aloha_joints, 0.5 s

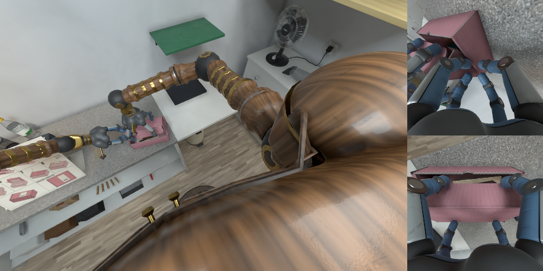R joints 14 77 -103 88 74 -77 46, 664 74 111, 6 -1 -100, 85 52 5, 146, tips 0 -82 179, 81 2 179, 0 83 179, -83 1 179. L joints 47 91 -138 89 9 26 60, 706 191 92, 20 -75 -63, -17 61 -78, 27, tips 0 24 179, 24 0 179, 0 -23 178, -24 0 179. Torso joints 523. Base. Camera 92 -30 849, 40 -24 -88, -51 -86 0
[0.818, 1.588, -2.407, 1.549, 0.160, 0.460, 1.041, 0.14, 0.000, 0.024, 0.179, 0.024, 0.000, 0.179, 0.000, -0.023, 0.178, -0.024, 0.000, 0.179, 0.241, 1.352, -1.792, 1.534, 1.286, -1.343, 0.808, 0.75, 0.000, -0.082, 0.179, 0.081, 0.002, 0.179, 0.000, 0.083, 0.179, -0.083, 0.001, 0.179, 0.523, 0.000, 0.000, 0.000]

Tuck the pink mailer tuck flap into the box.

[0.814, 1.584, -2.414, 1.549, 0.152, 0.441, 1.033, 0.15, 0.000, 0.024, 0.179, 0.033, 0.027, 0.180, 0.001, -0.026, 0.179, -0.024, 0.000, 0.179, 0.240, 1.334, -1.786, 1.530, 1.312, -1.354, 0.795, 0.69, 0.000, -0.082, 0.179, 0.078, 0.001, 0.180, 0.000, 0.083, 0.179, -0.082, -0.001, 0.179, 0.522, 0.000, 0.000, 0.000]
